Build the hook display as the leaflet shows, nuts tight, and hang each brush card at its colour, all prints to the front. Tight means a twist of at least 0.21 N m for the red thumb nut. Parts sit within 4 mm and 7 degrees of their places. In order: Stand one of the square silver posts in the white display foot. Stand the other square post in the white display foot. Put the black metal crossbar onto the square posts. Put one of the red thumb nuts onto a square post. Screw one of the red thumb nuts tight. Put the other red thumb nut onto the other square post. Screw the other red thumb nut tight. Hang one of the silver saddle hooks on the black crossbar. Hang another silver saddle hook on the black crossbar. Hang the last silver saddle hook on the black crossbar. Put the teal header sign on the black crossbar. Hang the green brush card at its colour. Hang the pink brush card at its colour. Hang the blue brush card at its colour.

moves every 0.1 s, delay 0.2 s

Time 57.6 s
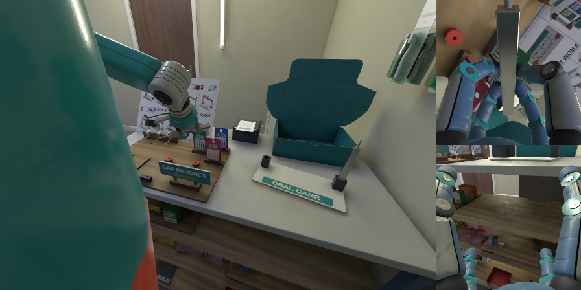C530 R554607245493495600568573509126t500427623i572500623m500572623r428500623e515556167 L479559370504575566416466543019t500516622i516500622m500483622r484500623e410493345 E557530

L550495499518537528500
L551497498519535529500
L550500497520533529500
L550502496522531529500
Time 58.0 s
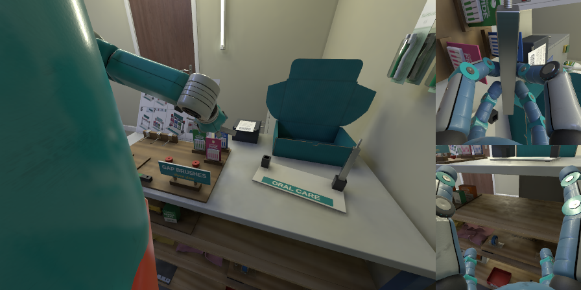C530 R553607245493495600568573509126t500427623i572500623m500572623r428500623e515556167 L501557370516559579470427561019t500516622i516500622m500483622r484500623e427503349 E557530

L549504496524529530500
L549507496527528530500
L547509496528526529500
L542511496529522528500
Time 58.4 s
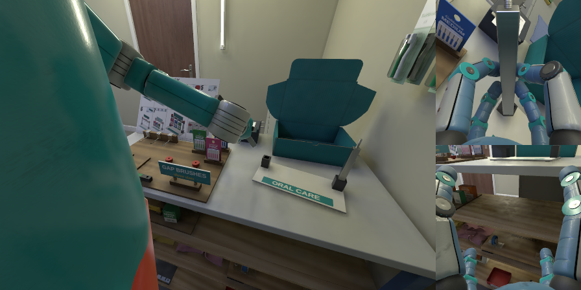C530 R553607245493495600568573509126t500427623i572500623m500572623r428500623e515556167 L521559369529542586524410536019t500516622i516500622m500483622r484500623e441509351 E557530

L537511496529519526500
L528509496523514519500
L518506498515509512500t500477485i465499473m500535472r536499470
L507503499507504506500
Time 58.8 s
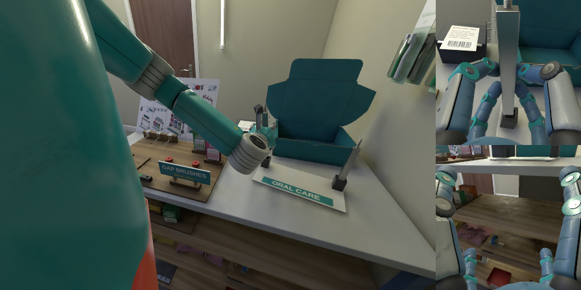C530 R553607245493495600568573509126t500427623i572500623m500572623r428500623e515556167 L539563368545518587562423484019t500516622i516500622m500483622r484500623e458514349 E557530

hold
L499499499500500500500
hold
hold
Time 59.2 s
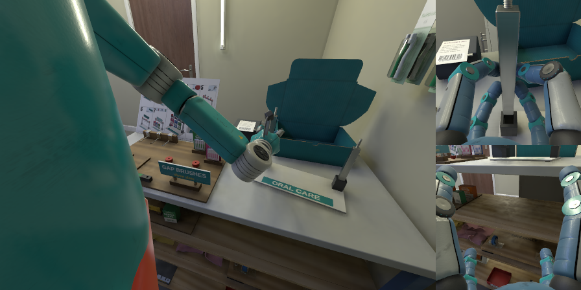C530 R553607245493495600568573509126t500427623i572500623m500572623r428500623e515556167 L542565367549513586566430474019t500516622i516500622m500483622r484500623e463516347 E557530

L500498500
L499499499499500500500
L499500498
L498502498498500500500
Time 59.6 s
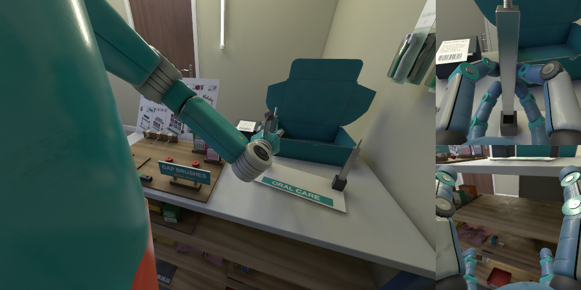C530 R553607245493495600568573509126t500427623i572500623m500572623r428500623e515556167 L542565367549514586566430474019t500516622i516500622m500483622r484500623e463516347 E557530

L498502498497500500500
L498501498
hold
Li465499474r536499470
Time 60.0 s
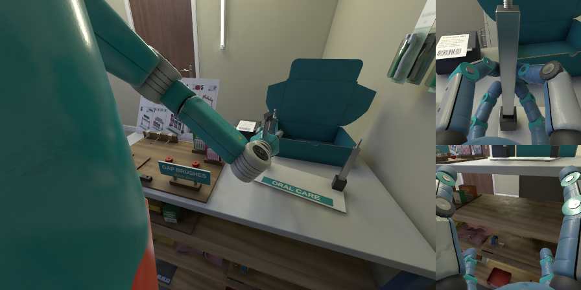C530 R553607245493495600568573509126t500427623i572500623m500572623r428500623e515556167 L542566366549517586567429476019t500516622i516500622m500483622r484500623e462516347 E557530

Li465499474r536499470
Li465499474r536499470
Li465499473r536499469
Li465499473r536499469
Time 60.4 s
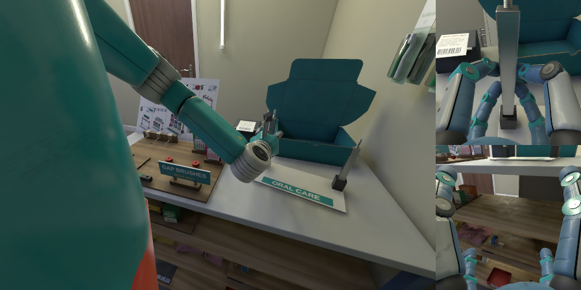C530 R553607245493495600568573509126t500427623i572500623m500572623r428500623e515556167 L542566366549517586567429476019t500516622i516500622m500483622r484500623e462516347 E557530

L499498499i465499474r536499469
Li465499474r536499469
Li465499474r536499469
Li465499474r536499469
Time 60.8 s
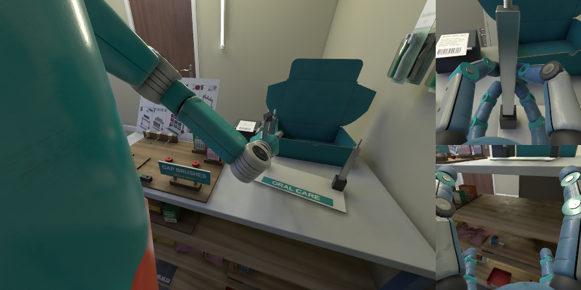C530 R553607245493495600568573509126t500427623i572500623m500572623r428500623e515556167 L542566366549517586567429476019t500516622i516500622m500483622r484500623e462516347 E557530

Li465499474r536499469
Li465499474r536499469
L500500500i465499474r536499469
L499502500i465499474r536499469
L499505499i465498474r537499469
L500506499i465498474r537499469
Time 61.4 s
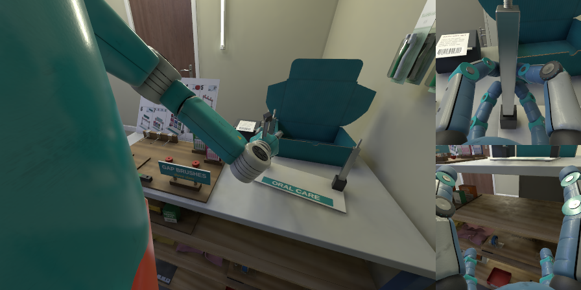C530 R553607245493495600568573509126t500427623i572500623m500572623r428500623e515556167 L542567366549517586567429476019t500516622i516500622m500483622r484500623e462516347 E557530

L500505499i465498474r536499469
L499503500i465498474r536499470
L499501500i465498474r536498469
Li465498474r536498470
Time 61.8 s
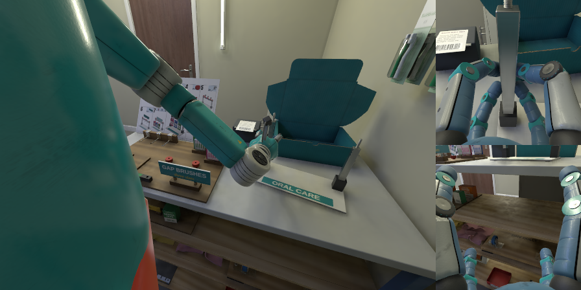C530 R553607245493495600568573509126t500427623i572500623m500572623r428500623e515556167 L542569366549517586567429476019t500516622i516500622m500483622r484500623e463517346 E557530

Li465498474r537498469
Li465498474r536498470
L499500499t500478486i465498474r536498470
L500506499i465498474r536498469
L500513500i466498474r536498469
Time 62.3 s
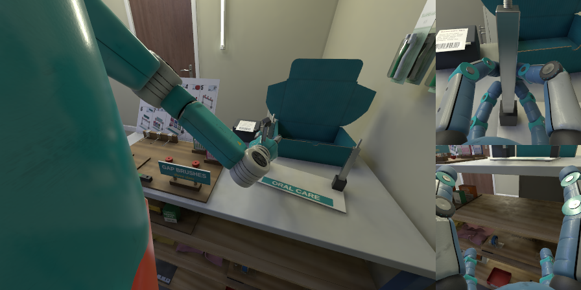C530 R553607245493495600568573509126t500427623i572500623m500572623r428500623e515556167 L542570366549517586566429476019t500516622i516500622m500483622r484500623e463518346 E557530

L499516500i466498474r537498469
L499514500i466498474r536498469
L499508499i466498474r536498469
Li466498474r536498469
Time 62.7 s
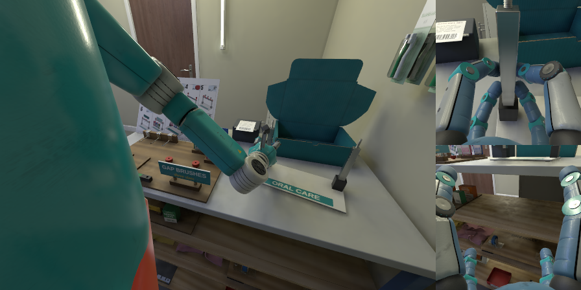C530 R553607245493495600568573509126t500427623i572500623m500572623r428500623e515556167 L542576366549517586566429476019t500516622i516500622m500483622r484500623e464521344 E557530

Li466498474r536498469
Li466498474m500535471r536498469
Lt500483490i472498482m500529480r530498479
Lt500494497i490499495m500511495r512499494
Lt500501500i501500500m500499500r499500500
Lt500502500i502500500m500498500r498500500
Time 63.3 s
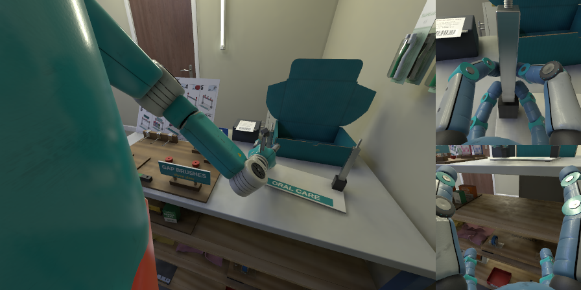C530 R553607245493495600568573509126t500427623i572500623m500572623r428500623e515556167 L542577366549516586566429476019t500516622i516500622m500483622r484500623e464522343 E557530

L500499500t500502500i502500500m500497500r497500500
Lt500503500i503500500m500496500r496500500
Lt500505500i505500500m500495500r494500500
Lt500506500i506500500m500495500
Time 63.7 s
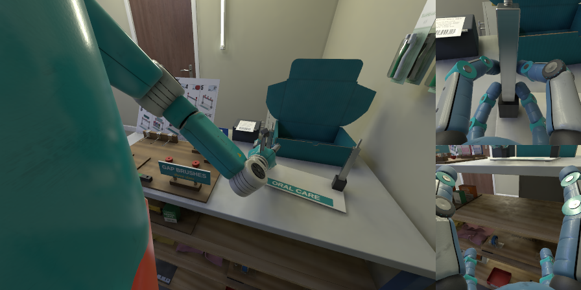C530 R553607245493495600568573509126t500427623i572500623m500572623r428500623e515556167 L542577366549517586567429476026t500520623i519500623m500480623r480500623e464522343 E557530

Lt500503500i504500500m500497500r497500500
hold
L499498499
L498495497
L496491494
